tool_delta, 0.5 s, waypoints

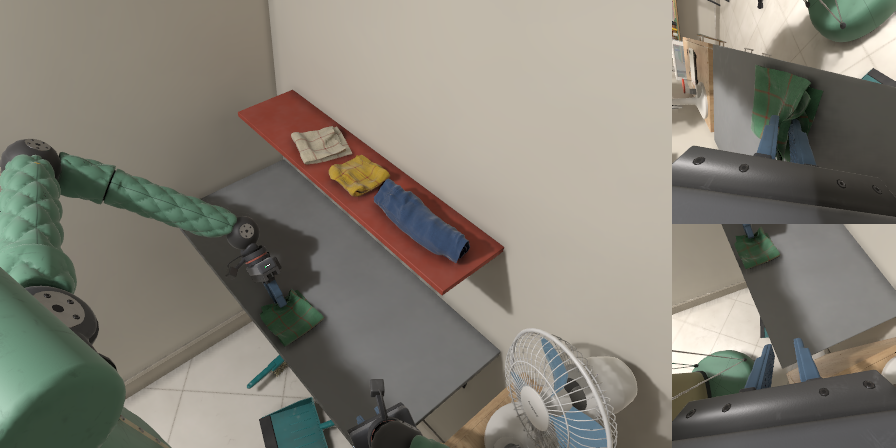R 68 990 425, -15 79 59, 90 -15 42, 29. L -148 1135 800, 46 68 -57, -42 74 53, 16. Base. Camera 1164, 0 72 69, 100 0 0

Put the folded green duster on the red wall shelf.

R500500500 L500523462493501501500 B500500500
